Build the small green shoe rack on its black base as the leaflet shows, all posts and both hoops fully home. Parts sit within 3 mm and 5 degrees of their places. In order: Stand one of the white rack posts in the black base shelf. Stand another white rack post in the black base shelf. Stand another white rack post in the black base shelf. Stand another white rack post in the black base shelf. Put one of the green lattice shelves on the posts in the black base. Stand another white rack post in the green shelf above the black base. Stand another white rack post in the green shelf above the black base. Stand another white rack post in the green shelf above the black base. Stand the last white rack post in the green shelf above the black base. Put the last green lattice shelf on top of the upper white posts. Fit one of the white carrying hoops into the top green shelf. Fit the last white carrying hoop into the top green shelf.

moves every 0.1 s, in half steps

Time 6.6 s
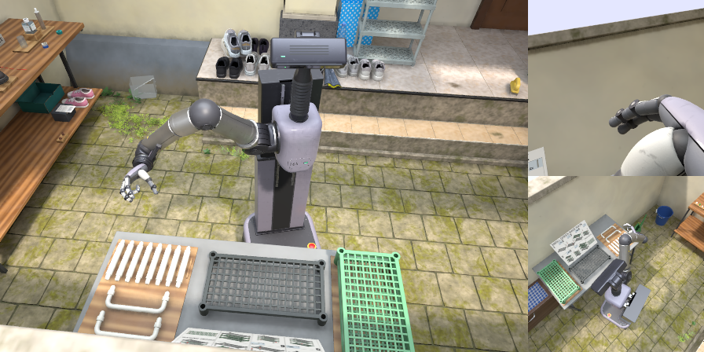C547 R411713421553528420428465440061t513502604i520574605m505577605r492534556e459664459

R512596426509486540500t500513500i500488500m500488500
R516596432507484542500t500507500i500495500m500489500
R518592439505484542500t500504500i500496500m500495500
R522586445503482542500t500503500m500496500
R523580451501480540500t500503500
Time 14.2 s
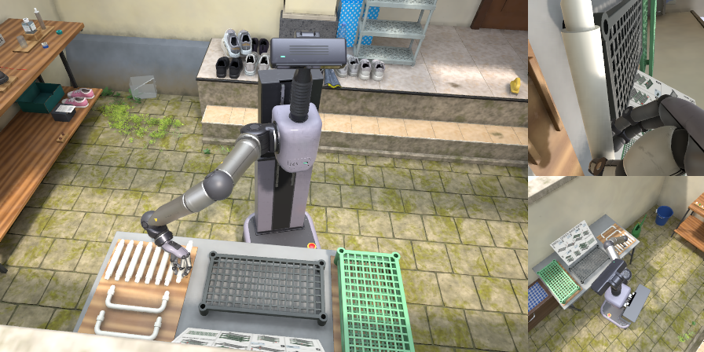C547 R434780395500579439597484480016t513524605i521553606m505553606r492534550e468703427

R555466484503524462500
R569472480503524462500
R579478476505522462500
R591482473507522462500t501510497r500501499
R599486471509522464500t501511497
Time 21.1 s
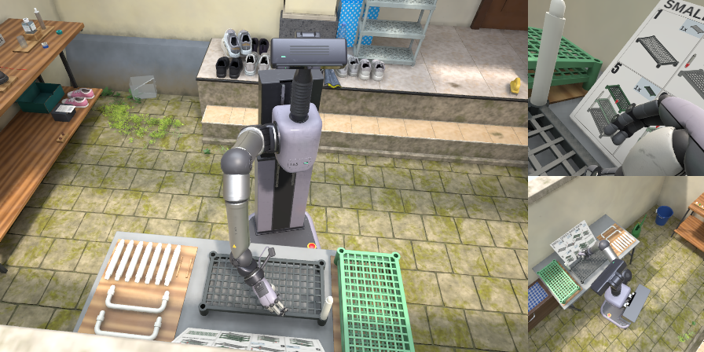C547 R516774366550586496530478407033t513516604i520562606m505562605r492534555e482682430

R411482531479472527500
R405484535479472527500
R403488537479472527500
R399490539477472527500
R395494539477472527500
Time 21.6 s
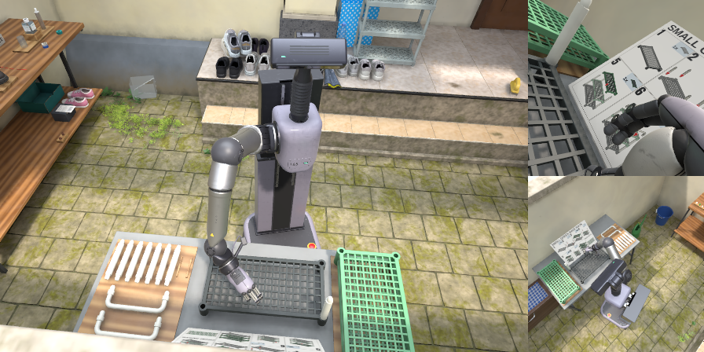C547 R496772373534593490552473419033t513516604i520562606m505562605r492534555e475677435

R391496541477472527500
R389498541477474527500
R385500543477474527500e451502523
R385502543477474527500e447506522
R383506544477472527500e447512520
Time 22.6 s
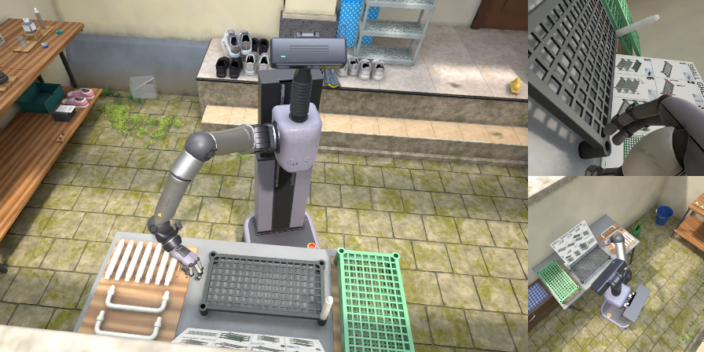C547 R442774391503592462590481461033t513516604i520562606m505562605r492534555e455681445

R409514533475474525500
R421512530475474527500
R435510524475474527500e463524525
R451508519475474527500
R468506513475476523500
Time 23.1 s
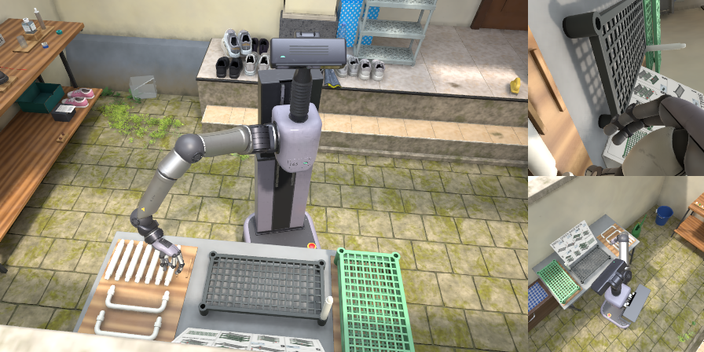C547 R425777396495583444598494483033t513516604i520562606m505562605r492534555e446687449

R484504508483484518500
hold
hold
hold
R496520504500502500500t499502501i500498500m500498500
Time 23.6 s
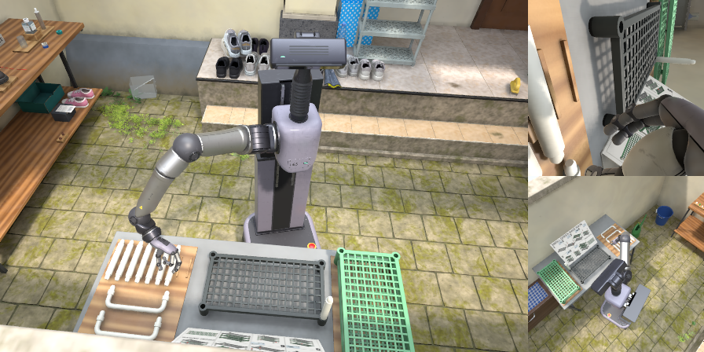C547 R422777397493578438600501490033t513516604i520562606m505562605r492534555e445687451

R490542506500504498500t500504500i500496499m500497499
R488554506t500502500i500498499m500498499
R490550504t500501500m500499500
R498540502498502500500
R504534502
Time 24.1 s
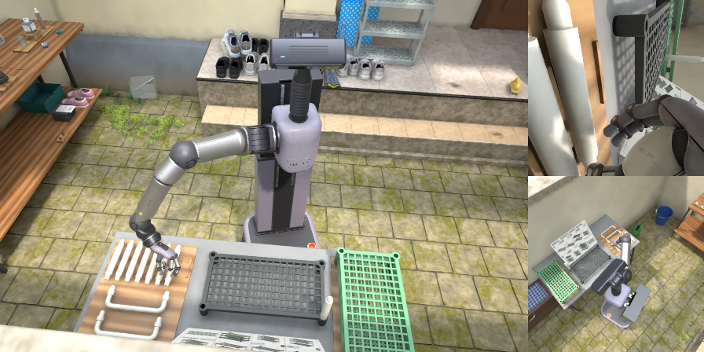C547 R420787397493578438599500488029t513519605i520560605m505560605r492534555e441696451

R508528500
R510524500
R506516500
R504508500
Ri501501501
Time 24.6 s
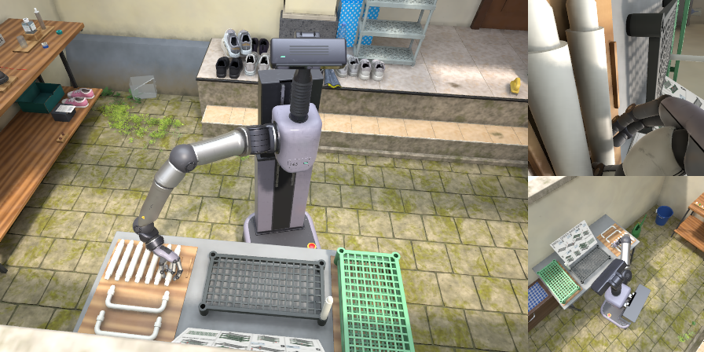C547 R421792397493578438599500488027t512520604i519559605m505560605r492534555e440699450

Rt501498500
hold
Rt500504500i501497500m500496500
Rt500505500i501495500m500495500
Rm500495500
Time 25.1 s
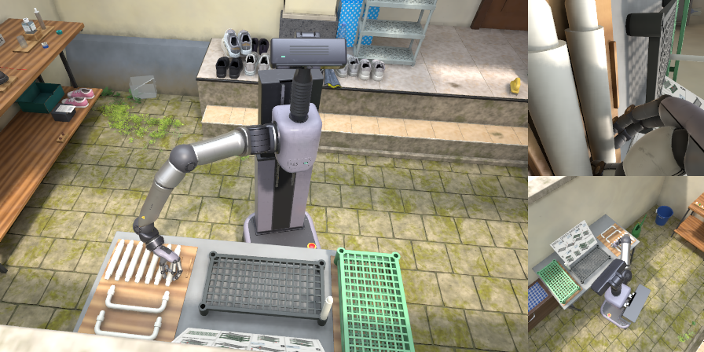C547 R422792397493578437599499488021t512523604i519557605m505556605r492534555e440699450

Rt500505500i501495500m500495500
Rt500502500i500494500m500495500
Rt500499500i500494500m500500499
Ri500493499
Rt500504499i500497499m500497499
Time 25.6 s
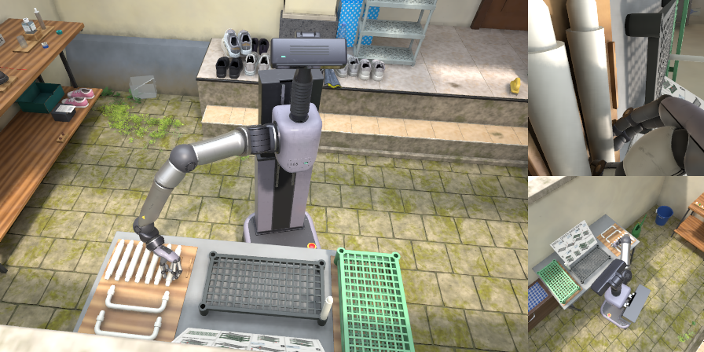C547 R422792397493578437599499488020t512522605i519554606m505554605r492534555e440699450

Rt501510498i500496498m500495499r500500499
Rt502515496i500495498m500493498r500500497
Ri500494498
hold
R500498504r500500498
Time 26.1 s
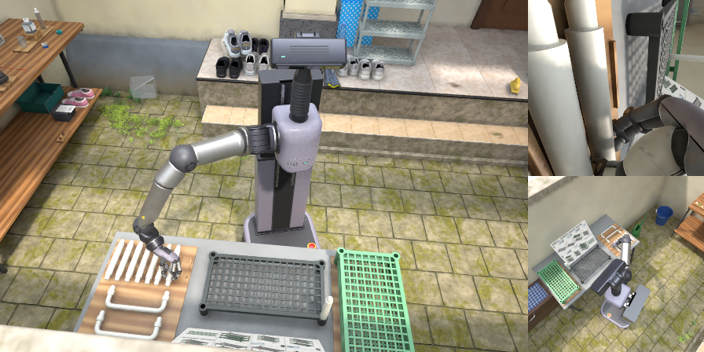C547 R422792397493578437599499488016t512524604i519553605m506553605r492534552e440699450

R502482504m499494498r500500498
R502462504502500500500
R508446498508506492500t501511497r500500498e512462500
R514446496517512482500t501509498i499495499m500495499r500500498
R528452495523516475500
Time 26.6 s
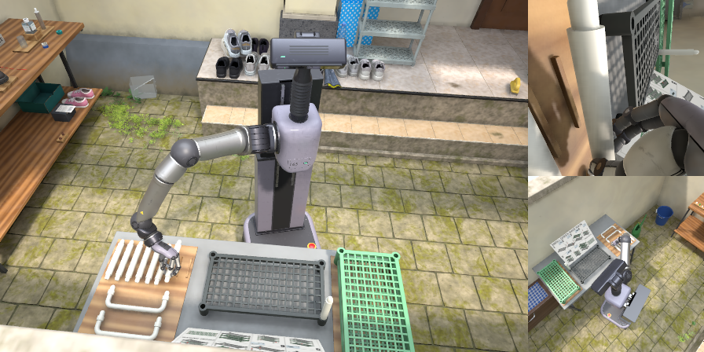C547 R423784397495582443598494483016t513524605i520553606m505552605r492534549e442693450

R542458493525518471500r500501498
R558462494525520469500
R572464494527520467500
R584466495527522469500t501511497r500501499
R594470493527520469500t501512496m500495497
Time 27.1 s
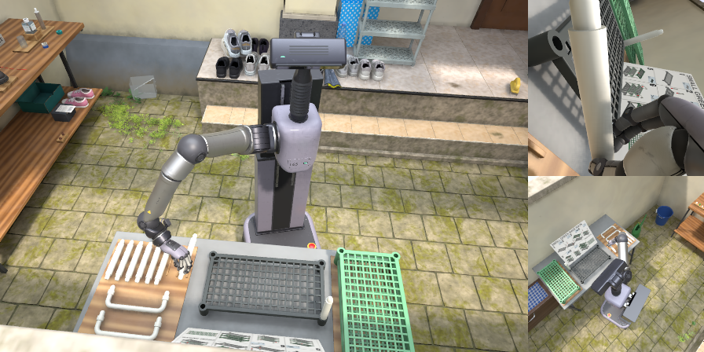C547 R438776396508591460591477465016t513524605i520553606m505552606r492536547e449685447

R604472495527520469500t501513496i499494498m500494497e536460493
R612472495527520469500
R618472498527522469500
R624474500527522469500
R628474502527522469500
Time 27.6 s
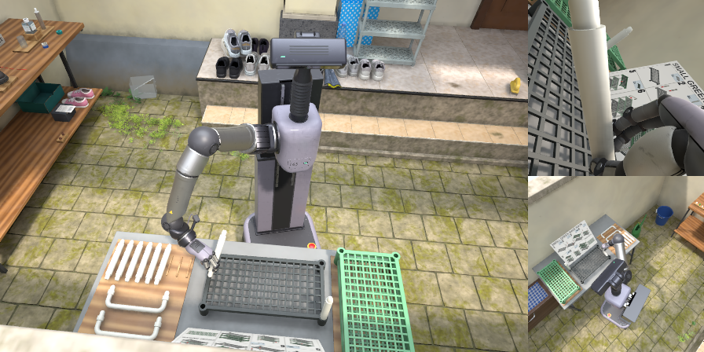C547 R464770396525594477576466445016t513524604i520553606m506552605r492536547e459676445

R630476504525520471500e536466503
R632476508525520471500
R632476508525520471500
R632478510527520473500
R632478512527520473500
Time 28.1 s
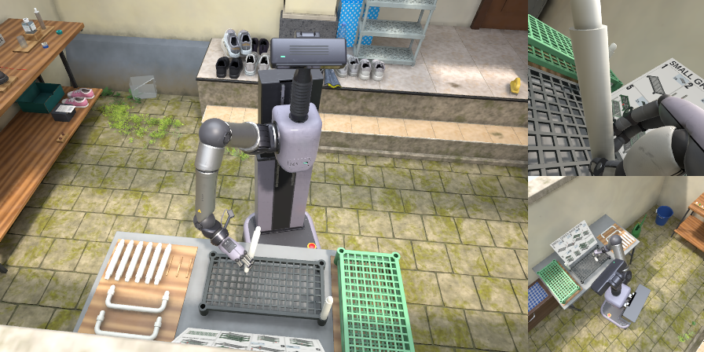C547 R493766397543590490558464427016t513524604i520553606m506552605r492536547e467669446

R632480514527520473500
R630480516525520473500e522488501
R630480518527520475500e522490499
R629480520527520475500e526494493
R631482522529520475500e538496487
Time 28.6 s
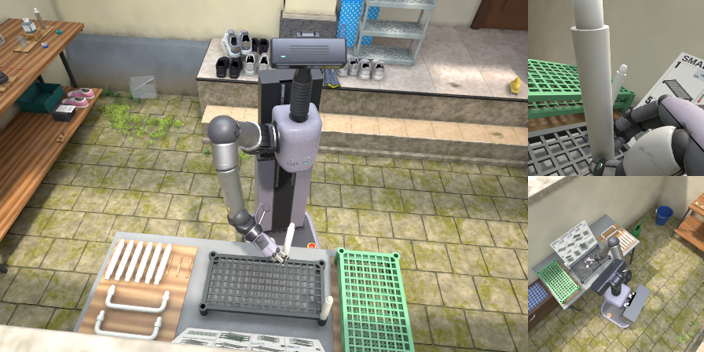C547 R523761401559580499538471412016t513524604i520553606m506552605r492536547e474666445

R629484524529520475500
R625488526531522475500
R617492528533522475500
R601498525535522477500
R585508523535520481500
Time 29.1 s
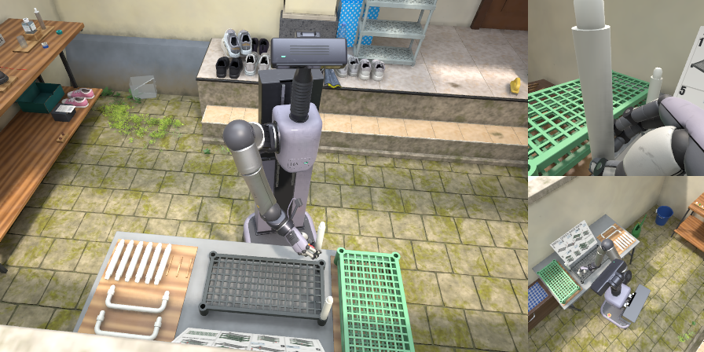C547 R549759407574567507519489402016t513524604i520553606m506552605r492536547e485666441

R556522516526516487500
R530532509518510491500
R512526504510504494500t500510498i500495499
Rt500508498i500496499m499495498
Rt500509498
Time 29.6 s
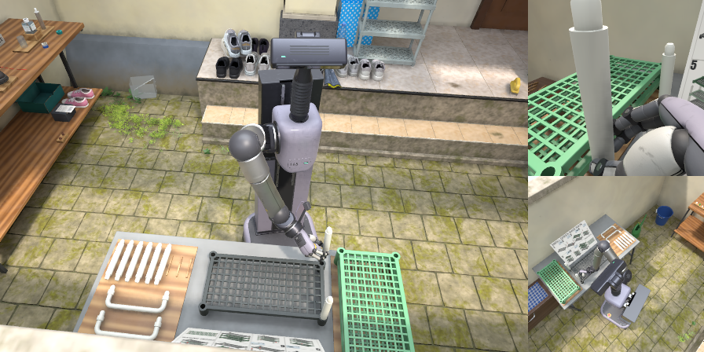C547 R554764408578562510513500401016t512524605i520553606m505552605r492536547e489671437

R500500502
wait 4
R500500500
hold
hold
hold
R502520502500502506500
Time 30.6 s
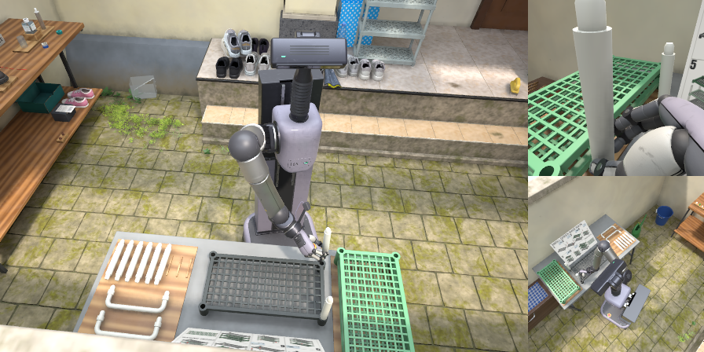C547 R554764408578562510513500401016t512524605i520553606m505552605r492536547e489671436

R502542500502504508500
R502554500502504510500
R502550498502502510500e537526481
R500540500e530522485
R500530500e520520487
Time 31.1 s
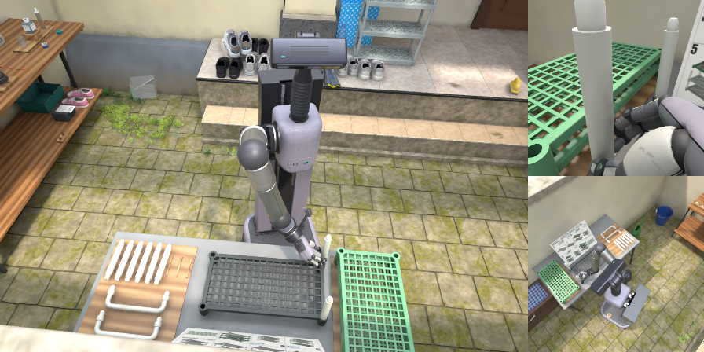C547 R554774408574567509511502401016t512524605i520553606m505552605r492536547e495676432

R502522500e510518488
R502518502
R502518502
R500520502
R500522500
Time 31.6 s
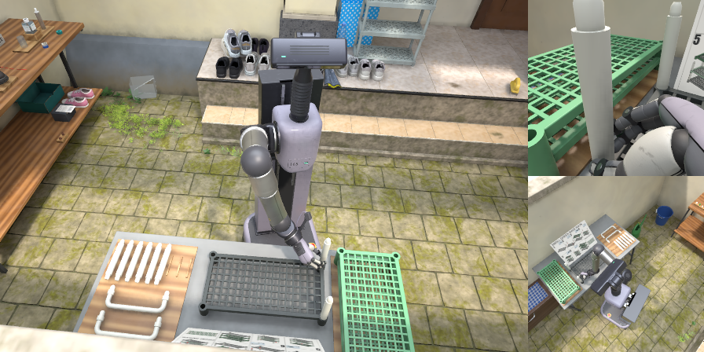C547 R554779408574567509511502401016t512524605i520553606m505552605r492536547e497681430

R500524502
R502518502
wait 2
Rt500511498i499495499m500494498
Rt500512497i499494498
Rt500509498i499495499m500495498
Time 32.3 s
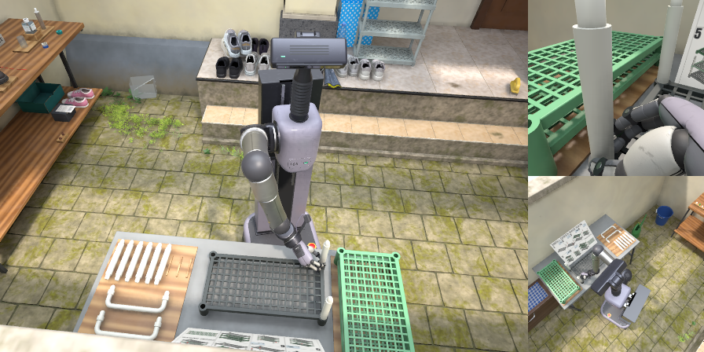C547 R554782408574567509511501401016t513524605i520553606m505552605r492536547e498684428

R502504502502502502500t500503499i500498499m500498499
R502502502502504502500t500499500i500501500m500501500
Rt500498500i500502500m500502500
R502502502500504500500t500497500i500504500m499504500
R502502502500504500500t500496500i500505500m499505501
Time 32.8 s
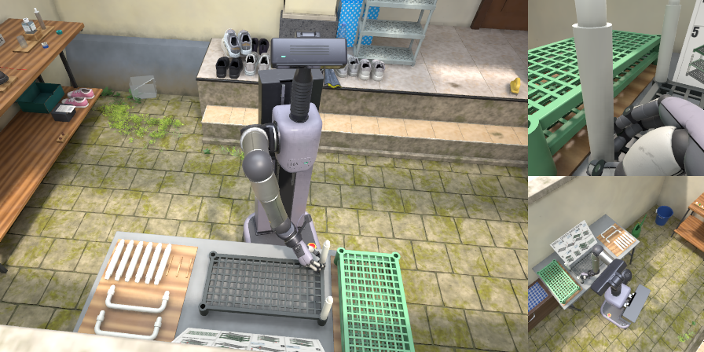C547 R554782408574567508508502400021t513521605i520556606m505553604r492536547e498683429

R498502502500504500500t500493500i500507500m500510501r500499504
R478498499t499496500m500512502
R454492495498500502500m500512502r500499504
R428484492494492508500m500509501r500499504
R410476491486484516500m500501500r500499504
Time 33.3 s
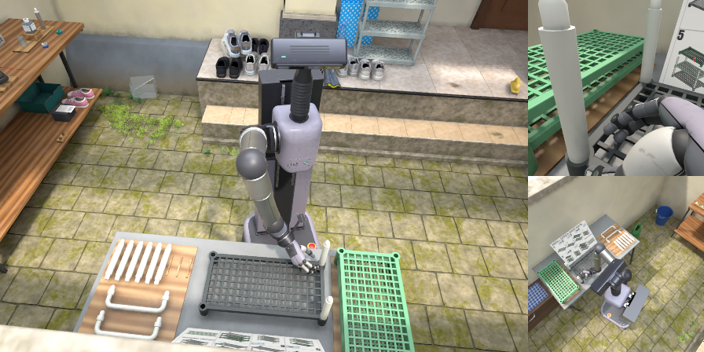C547 R545780407572569507510500400035t512517605i520562606m505566606r492534553e494682429

R396468493481476521500m500497500
R390462495477472525500m500496500r500500502e447446542
R388460497477472527500e453446547
R388460499475472527500e461450547
R386464499475472527500
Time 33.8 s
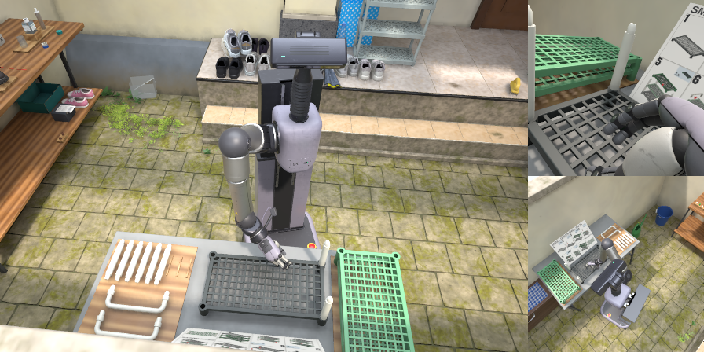C547 R523774406558581507529488405034t512517605i520562606m505563605r492534555e482671438

R384468499475472527500
R380472498475472527500
R378476498475472527500
R376482498475472527500
R374488498475472527500
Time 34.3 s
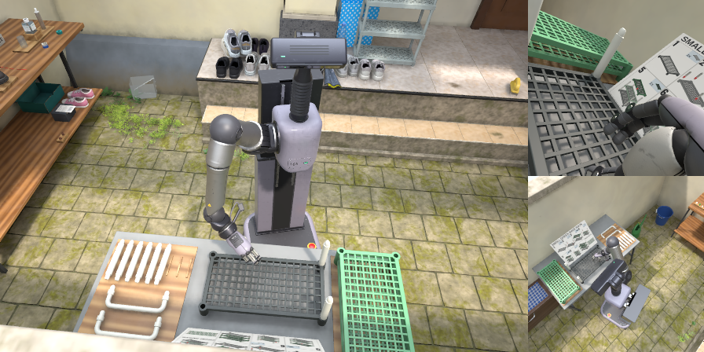C547 R492768405537593499554478419034t512517605i520562606m505563605r492534555e475665446

R372494496475472527500
R370498496473474527500
R368502496473474527500
R370506496473474527500e448530502
R370510494473474527500e442536502
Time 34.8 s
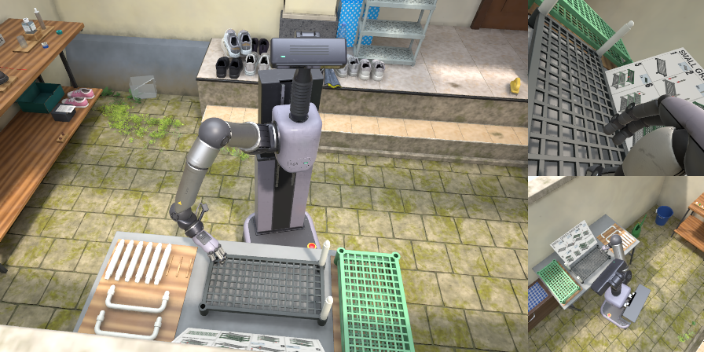C547 R462768403519597485574476437034t512517605i520562606m505563605r492534555e467669446

R372514494473474527500e440542502
R374516494473474525500e440546502
R378518494473476525500e440552504
R384520493471476527500e442554508
R392522493471476527500e444556510
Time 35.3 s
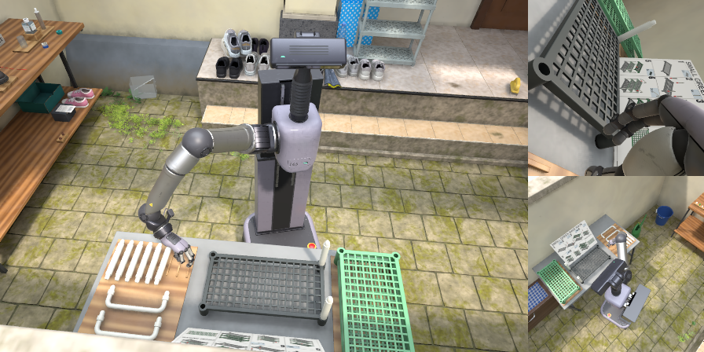C547 R434772401505594467589481458034t512517605i520562606m505563605r492534555e453679447

R402520493471474527500e448554514
R412520495471474527500
R426518496471474527500
R440516498471476527500
R458512499471476525500
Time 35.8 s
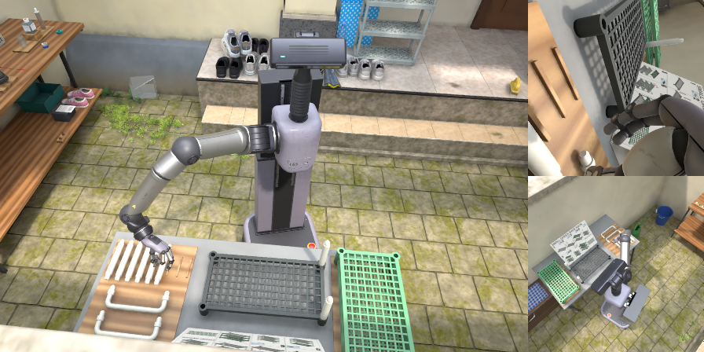C547 R416777399495585447598493480034t512517605i520562606m505563605r492534555e443690450

R472508501473476523500
R486504502481484517500
R496500502490492510500
R502498500
hold
hold
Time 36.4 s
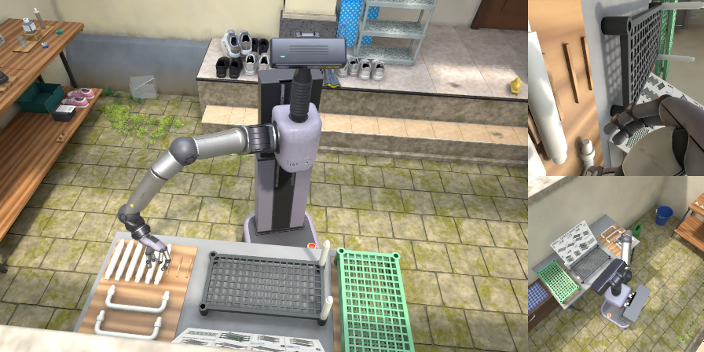C547 R413777399493578438599501490034t512517605i520562606m505563605r492534555e441692452

hold
hold
hold
R502496500
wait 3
R498522500500502500500t500502500i500498500
R494544498500504500500t501506499i499496499m500497499
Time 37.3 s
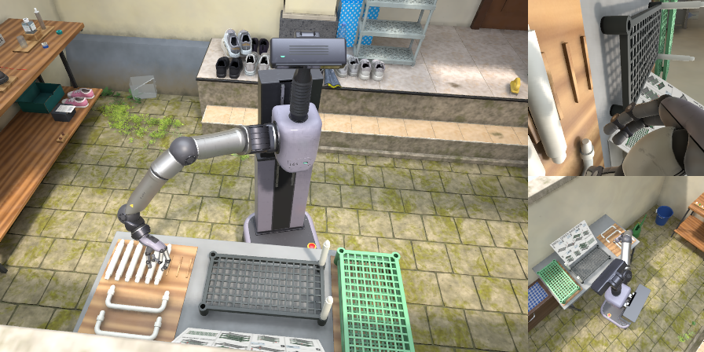C547 R413778398493578438599501489033t512517605i520562606m505563605r492534555e441693452

R492556500t500502500i500498500m500497500
R494550500498504500500i500499500
R500540502
R504534502e488530506
R508528500500500500500e488524510
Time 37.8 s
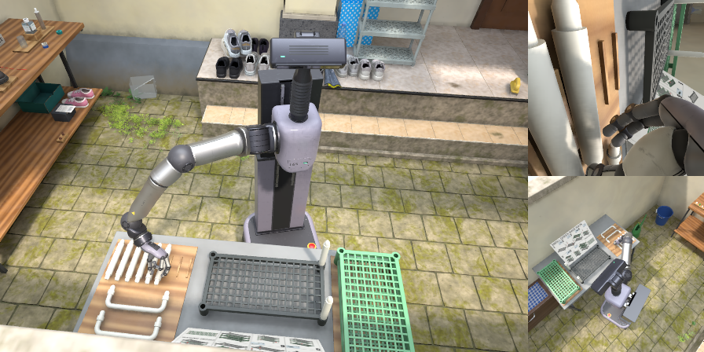C547 R412789398492578437599500487028t513519605i520560606m505560605r492534555e438702452

R508524500e492520506
R508516500
hold
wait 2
Ri501502500
Rt500505500i501497500m500495500
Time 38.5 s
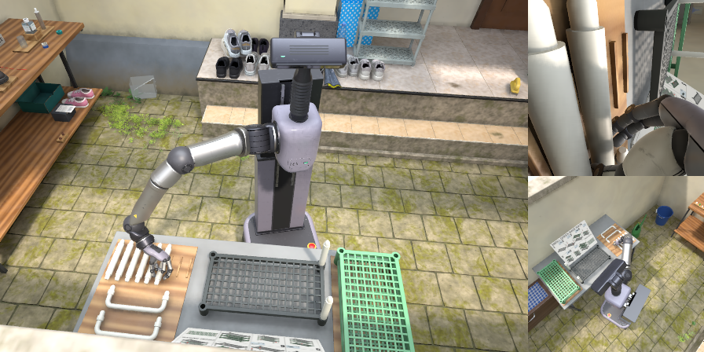C547 R413792398492578437599500487028t512519605i519558605m505560605r492534555e437704453

Rt500506500i501496500
Rt500506500m500495500
R500502504t500506500i500496500m500495500
Rt500501500i500495500m500499500
hold
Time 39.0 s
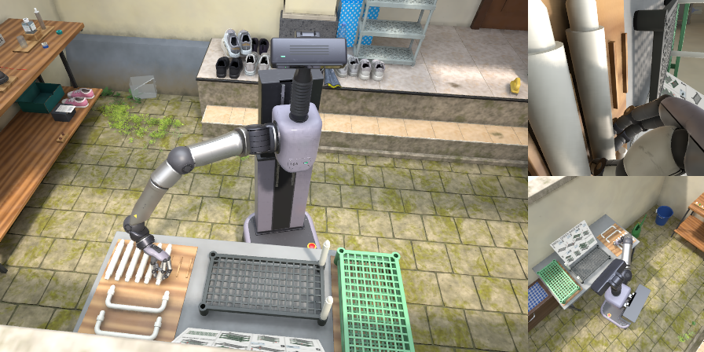C547 R413792398492577437599500487019t512524605i519555606m505555606r492534555e437704453

Rt501505499i500499500m500497499
Rt501510497i500497499m500495498r500500499
Rt501514496i500495498m500493498r500500497
Rt501514496i500494498m500493497
R500500502i500493498
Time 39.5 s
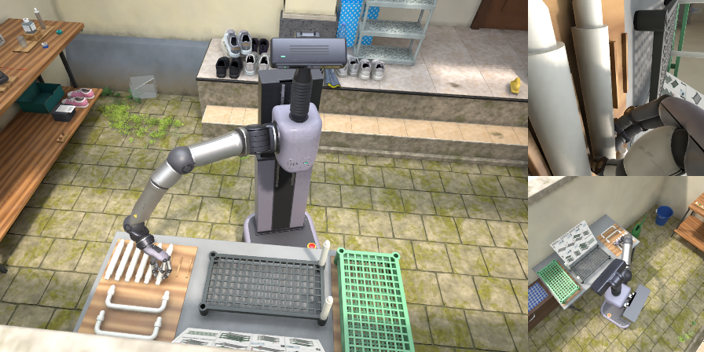C547 R413792398492577437599500487016t512526605i519555605m505554606r492534553e437704453

R500482502r500500498
R500464502502502498500r500500498
R502458500506508492500
R504464498512514484500t501509498i499496499m500495499r500500498
R506476496519520477500r500500498
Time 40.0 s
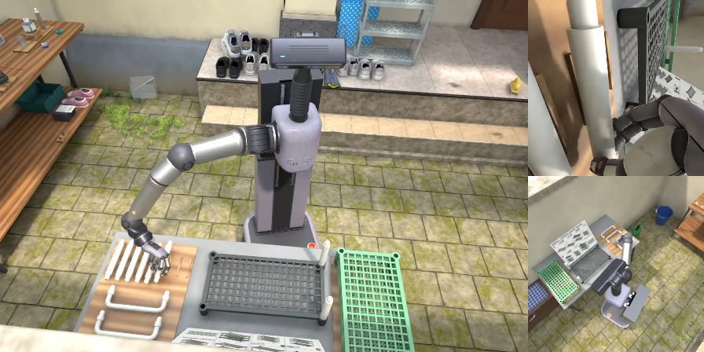C547 R412787398492579439599498484016t512526605i520555605m505554605r492534551e438700452

R508480492521522471500
R510484490521524469500m500495498r500501498
R512484488521526469500
R516484486521526471500
R520484485521526471500
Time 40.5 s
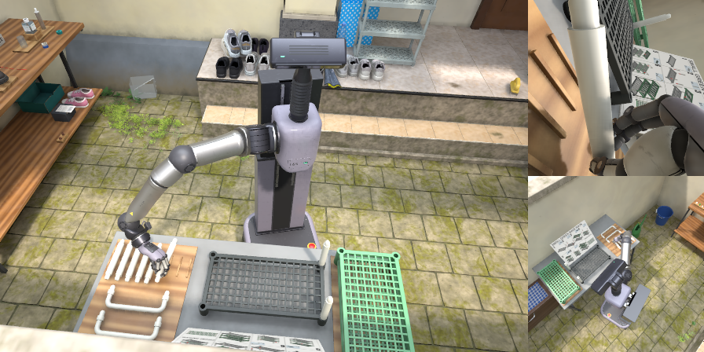C547 R415783396503589455590479463017t513525605i520555605m506554606r492535548e440700450

R523484483521526471500
R525482481521526471500
R527480477521526471500
R531480477521524471500
R535480475521526469500e508494492
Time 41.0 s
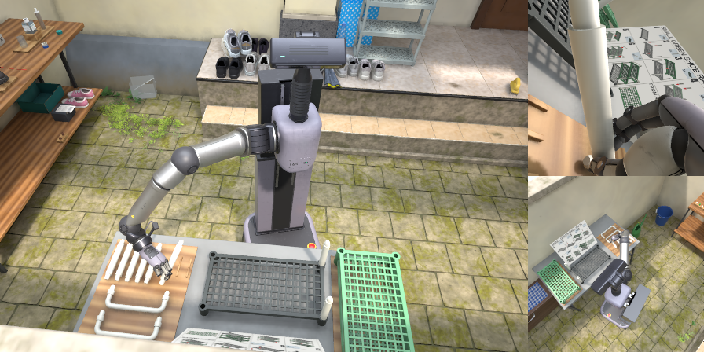C547 R421780392516593468575467442017t513525605i520555605m506554606r492535548e442699448

R537478473523526469500e508492492
R537476469523526471500
R539474469521526471500
R541474469521526471500
R543474469521526471500
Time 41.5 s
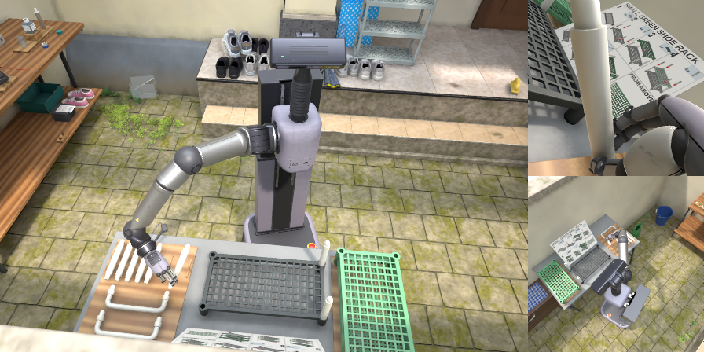C547 R429775386533592479553464423017t513525605i520555605m506554606r492535548e445696445

R545472467523526471500
R547470465521526471500
R547470465521526471500
R547470467521526471500
R545470467523526471500
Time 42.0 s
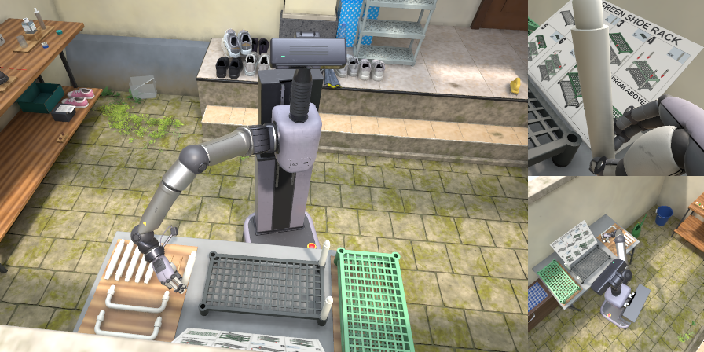C547 R440769378550586486528469409017t513525605i520555605m506554606r492535548e450691442

R545470467523526471500
R543472469523526471500
R541474471523526473500
R537478475521526473500
R533482479521526473500
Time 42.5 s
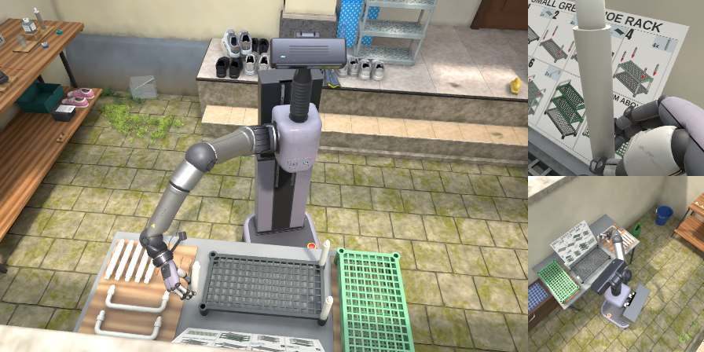C547 R449763371565575489503483402017t513525605i520555605m506554606r492535548e456687440

R527488483523528471500
R520494487523526473500e506494498
R514508492517520478500
R508522498510514486500
R502520500506508492500
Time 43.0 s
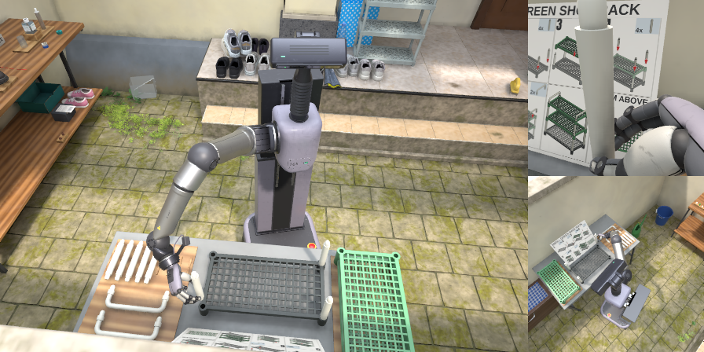C547 R454763368576564486484498401017t513525605i519555605m506554606r492535548e457687439

hold
R502500500
hold
hold
R500520502502500504500
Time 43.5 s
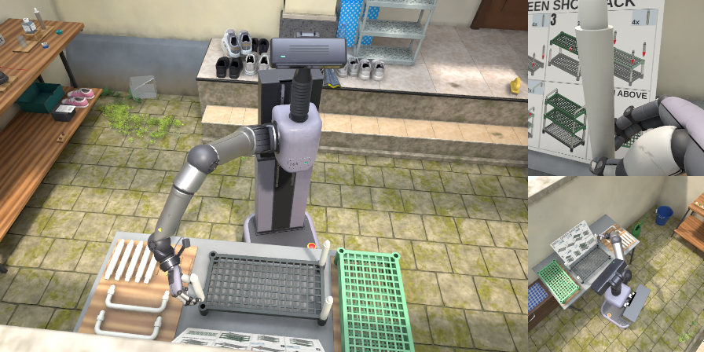C547 R454764368577563486482500402017t513525605i519555605m506554606r492535548e457688438

R500540504502500508500
R500552504502500508500
R500546502502502508500
R500538502
R500528502
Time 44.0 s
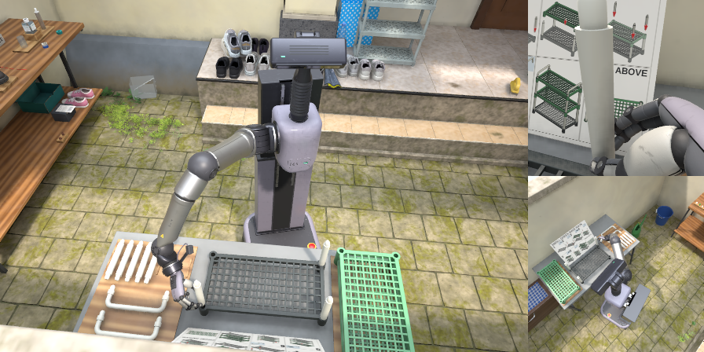C547 R453775368573567487481501402017t513525605i519555605m506554606r492535548e457693436

R502522502
R502518502
R502518502
R502518502
R502520502
